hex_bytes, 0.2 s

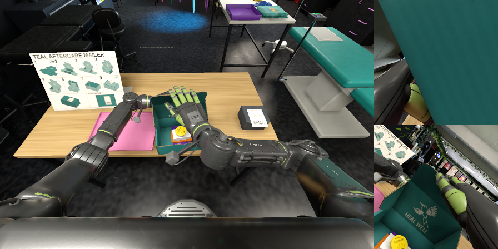R -17 401 316, -19 82 54, -33 -57 75, 30, tips 55 104 74, 26 145 96, 4 153 102, -18 145 98, -40 123 84. L -35 515 457, 70 70 10, -70 71 -2, 96, tips 15 17 120, 21 -110 121, 4 -111 123, -13 -112 119, -28 -107 100. Base. Head 0 54. Camera 1431, 0 81 58, 100 0 0

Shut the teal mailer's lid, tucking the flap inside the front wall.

7FD7EC83578B7DF7F5B3A8008008007FE7F38038008008008008008008057F280A800800800800800800000800800800800800800800800800800800800800800800800800800800800
